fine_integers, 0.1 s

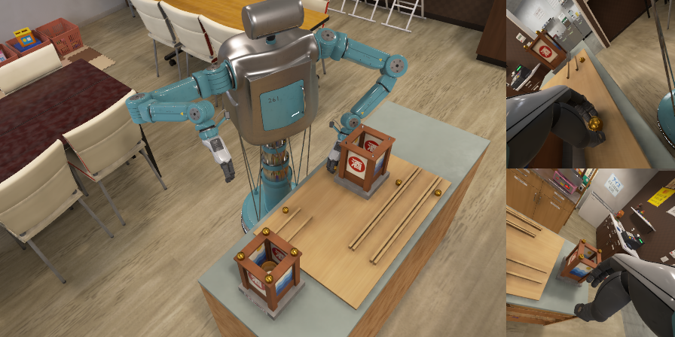R 400 -361 1156, 0 0 -100, 100 0 0, 46, tips 15 16 124, 21 77 125, 5 77 125. L 309 147 827, 0 1 -100, -53 85 1, 28, tips 15 -23 125, 24 -67 125, 6 -66 125. Base. Camera 1279 -565 2101, -65 22 -73, 42 90 -10
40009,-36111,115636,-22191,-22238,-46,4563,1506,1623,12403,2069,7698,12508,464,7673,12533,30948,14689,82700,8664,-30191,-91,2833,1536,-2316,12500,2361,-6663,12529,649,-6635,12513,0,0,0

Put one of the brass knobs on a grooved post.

40031,-36113,115629,-22189,-22236,-45,4589,1546,1561,12417,2072,7680,12506,468,7679,12528,30990,14651,82614,8659,-30204,-52,1777,1536,-3016,12400,2361,-6163,12529,650,-6135,12513,10,-10,1
